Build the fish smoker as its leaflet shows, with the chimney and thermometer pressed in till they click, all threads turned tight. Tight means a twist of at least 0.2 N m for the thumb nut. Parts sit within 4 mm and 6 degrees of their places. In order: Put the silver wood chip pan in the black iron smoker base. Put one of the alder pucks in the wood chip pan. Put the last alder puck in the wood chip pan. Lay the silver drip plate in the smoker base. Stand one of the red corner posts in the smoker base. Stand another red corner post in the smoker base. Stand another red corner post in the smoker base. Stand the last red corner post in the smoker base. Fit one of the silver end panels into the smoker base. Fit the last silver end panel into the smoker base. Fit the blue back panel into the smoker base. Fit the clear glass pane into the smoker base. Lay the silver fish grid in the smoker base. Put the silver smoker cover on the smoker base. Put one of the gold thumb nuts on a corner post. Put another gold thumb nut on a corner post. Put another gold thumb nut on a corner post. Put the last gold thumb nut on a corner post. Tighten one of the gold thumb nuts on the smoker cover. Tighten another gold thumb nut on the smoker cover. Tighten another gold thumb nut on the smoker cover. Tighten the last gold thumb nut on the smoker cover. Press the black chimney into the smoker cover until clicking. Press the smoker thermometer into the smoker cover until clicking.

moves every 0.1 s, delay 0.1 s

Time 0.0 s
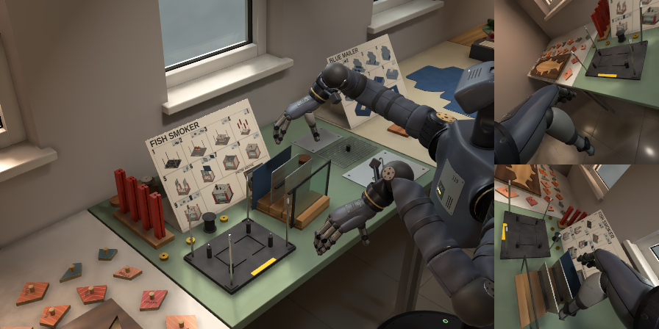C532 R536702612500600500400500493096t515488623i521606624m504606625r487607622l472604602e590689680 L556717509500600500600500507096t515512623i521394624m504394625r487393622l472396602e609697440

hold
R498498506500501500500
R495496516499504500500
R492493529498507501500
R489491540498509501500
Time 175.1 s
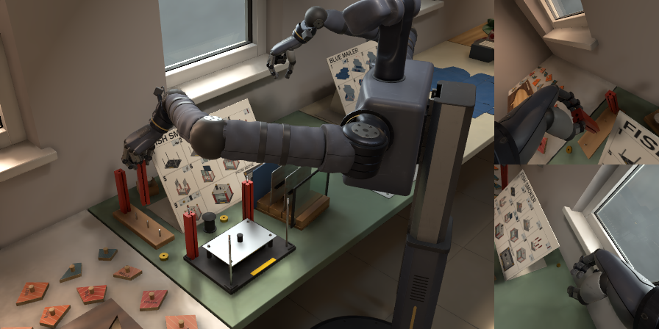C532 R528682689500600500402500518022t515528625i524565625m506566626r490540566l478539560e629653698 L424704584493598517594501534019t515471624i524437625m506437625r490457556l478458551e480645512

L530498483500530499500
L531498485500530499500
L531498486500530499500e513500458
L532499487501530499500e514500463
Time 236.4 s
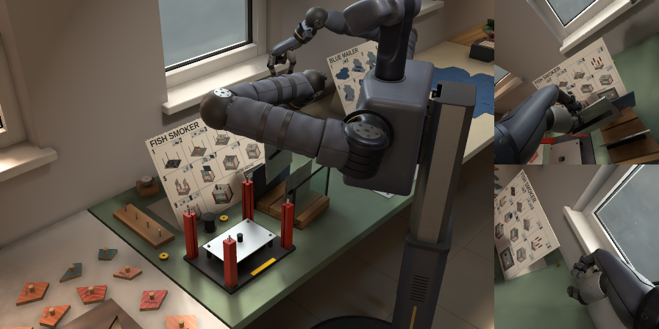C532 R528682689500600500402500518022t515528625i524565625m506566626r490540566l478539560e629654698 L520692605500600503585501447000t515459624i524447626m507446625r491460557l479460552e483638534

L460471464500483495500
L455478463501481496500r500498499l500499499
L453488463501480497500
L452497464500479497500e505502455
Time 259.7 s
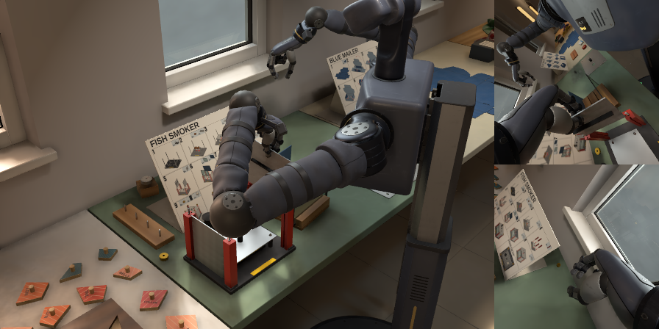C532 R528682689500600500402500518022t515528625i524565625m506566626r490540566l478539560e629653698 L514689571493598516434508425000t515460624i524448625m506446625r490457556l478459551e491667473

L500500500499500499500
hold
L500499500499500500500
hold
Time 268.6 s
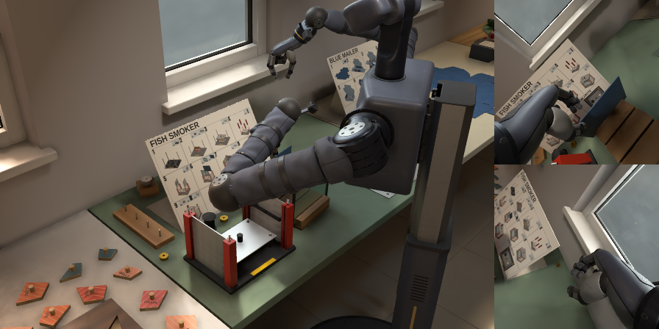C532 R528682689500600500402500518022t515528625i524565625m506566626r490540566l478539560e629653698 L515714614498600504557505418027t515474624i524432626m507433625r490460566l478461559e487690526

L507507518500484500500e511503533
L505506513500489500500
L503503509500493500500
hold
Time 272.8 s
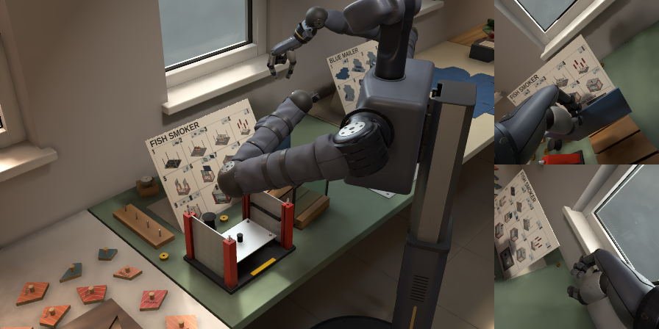C532 R529682689500600500402500518022t515528625i524565625m506566626r490540566l478539560e630653697 L515712621496600505574506433000t515460624i524447625m506446625r490459558l479460553e490690538

L462467465504512501500
L460467462503511501500e488480437
L459468461501507501500r500498499e493479442
L460469460499502502500e497478449
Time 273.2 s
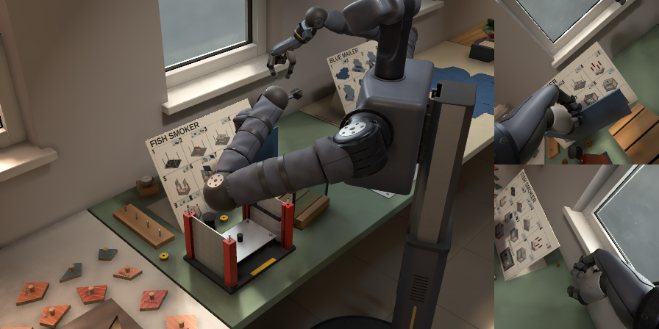C532 R528682689500600500402500518022t515528625i524565625m506566626r490540566l478539560e630653697 L500698606497599511561511422000t515460624i524447625m506446625r490459557l478459551e484683514

L465469459497498502500e499477456
L470468458496495502500
L478471459496494501500
L486475462496494500500
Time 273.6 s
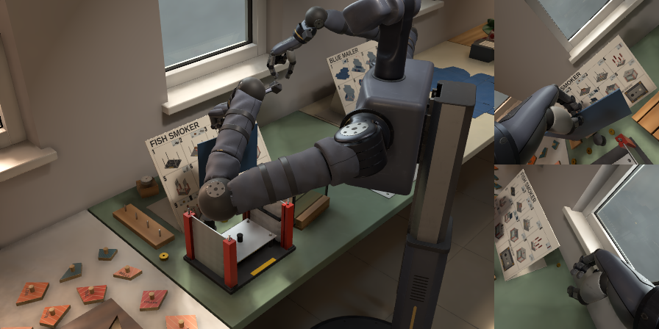C532 R528682689500600500402500518022t515528625i524565625m506566626r490540566l478539560e629653697 L484685588494599508562510422000t515460624i524447625m506446625r490457556l478459551e484673494

L492483468496495500500
L496493474497496500500
L498505480498497499500
L499514486498498499500
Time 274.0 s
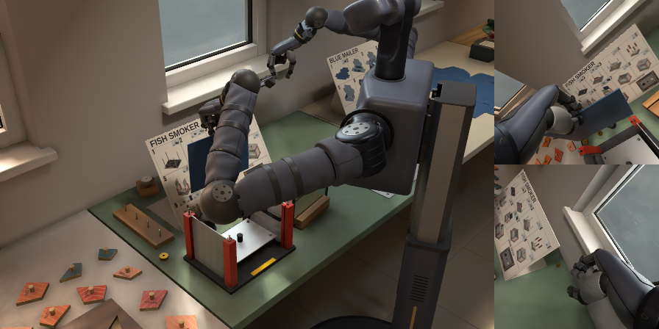C532 R528682689500600500402500518022t515528625i524565625m506566626r490540566l478539560e629653698 L480678574493600503568507427000t515460624i524447625m506446625r490457556l478459551e486668483

L500517493
L500515498
L501508500
L501502500
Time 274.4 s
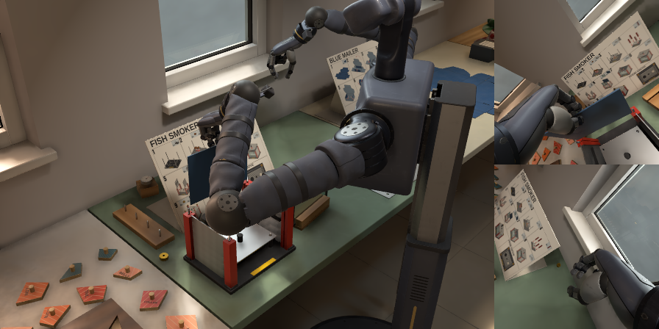C532 R528682689500600500402500518022t515528625i524565625m506566626r490540566l478539560e629653698 L479685570494600501569505428000t515460624i524447625m506446625r490457556l478459551e489671479

hold
hold
hold
hold
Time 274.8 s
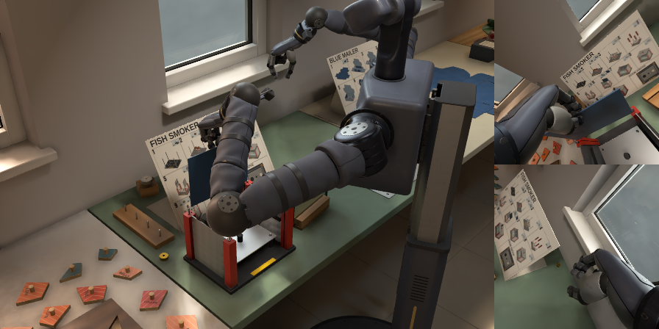C532 R528682689500600500402500518022t515528625i524565625m506566626r490540566l478539560e629653698 L480685570494600501569505428000t515460624i524447625m506446625r490457556l478459551e489671478

hold
L500500500
L498502500
L497503500
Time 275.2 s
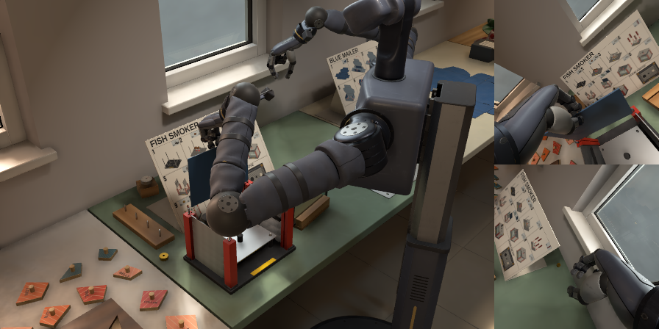C532 R528682689500600500402500518022t515528625i524565625m506566626r490540566l478539560e629653698 L479685570494600501569505428000t515460624i524447625m506446625r490457556l478459551e489671478

L497503501
L497503501
L499503500
L500503500
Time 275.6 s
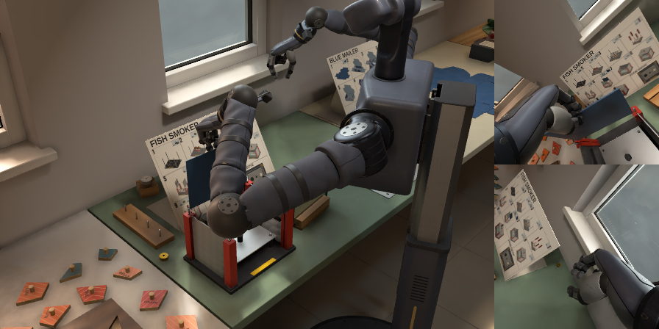C532 R528682689500600500402500518022t515528625i524565625m506566626r490540566l478539560e629653698 L478687570494600501569505428000t515460624i524447625m506446625r490457556l478459551e489672478

L501503500
L501502499500499500500
L503500499500499501500
L504500499500498501500
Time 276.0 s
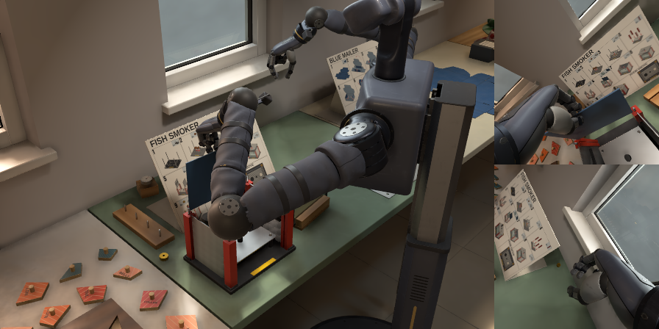C532 R528682689500600500402500518022t515528625i524565625m506566626r490540566l478539560e629653698 L478689570494600501569505428000t515460624i524447625m506446625r490457556l478459551e490673478

L504499500500498501500
L504499500500498501500
L504499500500498502500
L503500499
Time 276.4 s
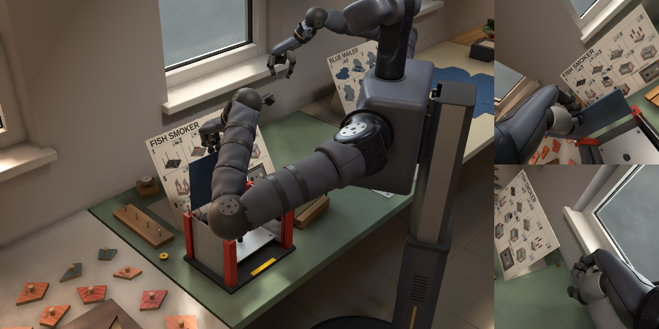C532 R528682689500600500402500518022t515528625i524565625m506566626r490540566l478539560e629653698 L480689570492600501571506430000t515460624i524447625m506446625r490457556l478459551e490673478

hold
hold
Lt502487495i498508496m500507496
hold
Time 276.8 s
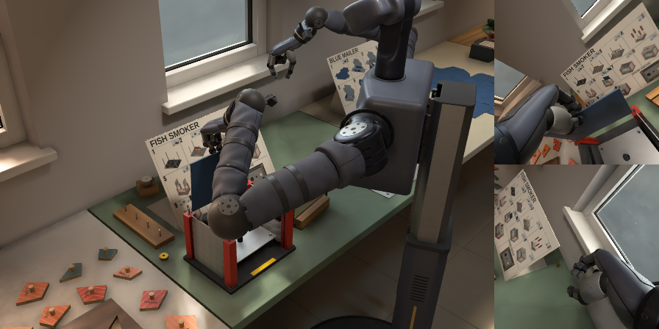C532 R528682689500600500402500518022t515528625i524565625m506566626r490540566l478539560e629653698 L480689570491600501572507431000t515460624i524447625m506446625r490457556l478459551e490673478

hold
hold
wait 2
L500500501501500499500
L500501500
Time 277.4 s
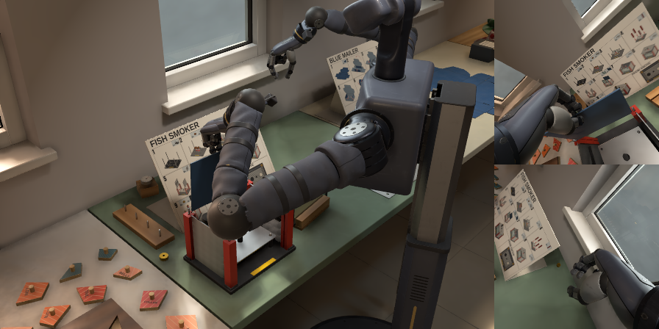C532 R528682689500600500402500518022t515528625i524565625m506566626r490540566l478539560e629653698 L480689570491600501572507431000t515460624i524448625m507447625r490457556l478459551e490673478

L500503499501500499500
L500504499
L499504499
L499503499501500499500
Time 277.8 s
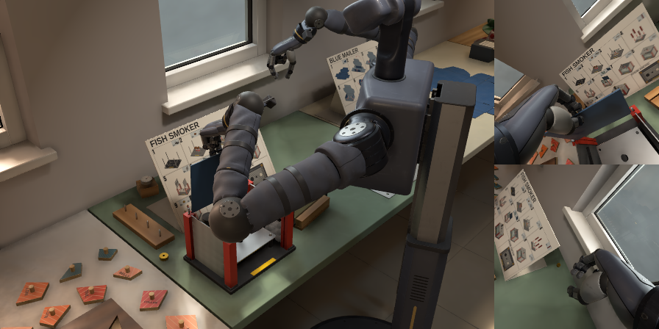C532 R528682689500600500402500518022t515528625i524565625m506566626r490540566l478539560e629653698 L480691570492600502572507431000t515460624i524448625m507447625r490457556l478459551e490674477

L499503498
L498502498501500499500
L498501498
L499500498501500499500
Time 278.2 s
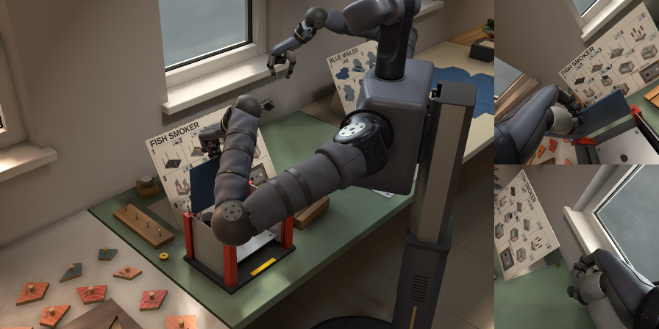C532 R528682689500600500402500518022t515528625i524565625m506566626r490540566l478539560e629653698 L479692569494600503572507431000t515460624i524448625m507447625r490457556l478459551e492675475

L500500499
hold
hold
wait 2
L500507499
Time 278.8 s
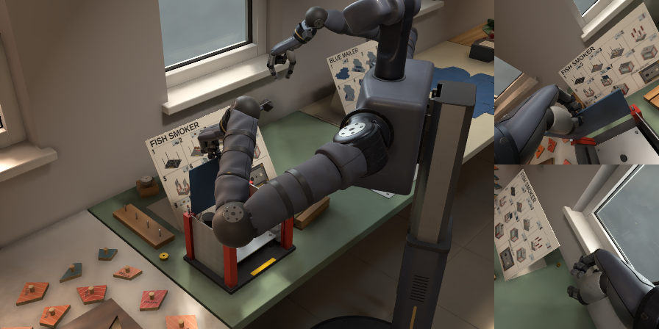C532 R528682689500600500402500518022t515528625i524565625m506566626r490540566l478539560e629653698 L479693569495600504572507431000t515460624i524448625m507447625r490457556l478459551e492675474

L499515499501500499500
L499521499
L499525499
L500531499
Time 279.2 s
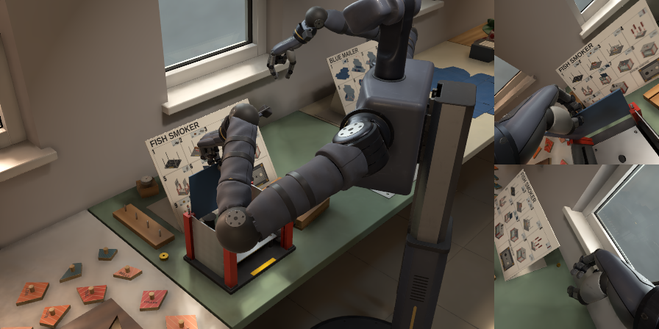C532 R528682689500600500402500518022t515528625i524565625m506566626r490540566l478539560e629653698 L479699568496600505572506431000t515460624i524448625m507447625r490457556l478459551e494678472

L500535499500500500500e510511492
L501538500e510512492
L501536500e509513495
L501530500t503486495e508511496
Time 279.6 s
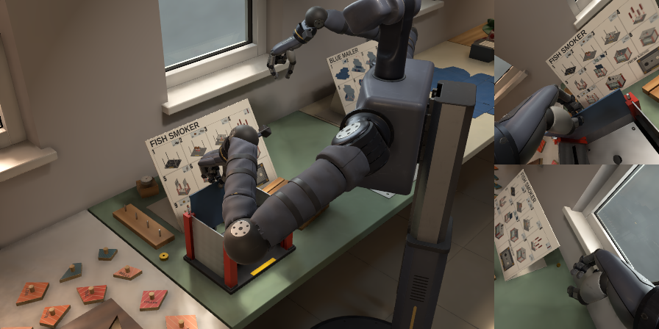C532 R528682689500600500402500518022t515528625i524565625m506566626r490540566l478539560e629653698 L479714568496600504572506431000t515460624i524448625m507447625r490457556l478459551e498683469

L500522500
L500515500
L501510500
L501505500
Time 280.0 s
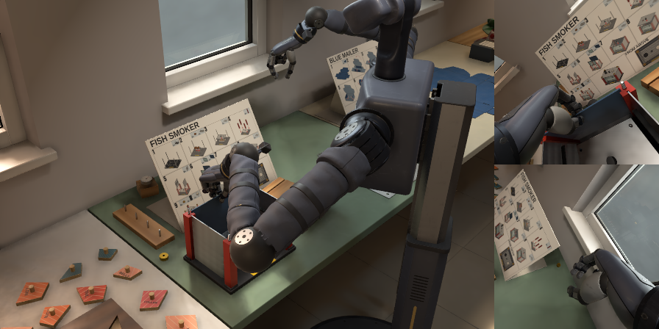C532 R528682689500600500402500518022t515528625i524565625m506566626r490540566l478539560e629653697 L479725568496600505572506431000t516460624i524448625m507447625r490457556l478459551e501687468

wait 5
Lt502489496i498506498m499505497
Lt500496499i499502499m500502499
Lt500501500i500499500m500499500
Lt500502500i500498500m500498500
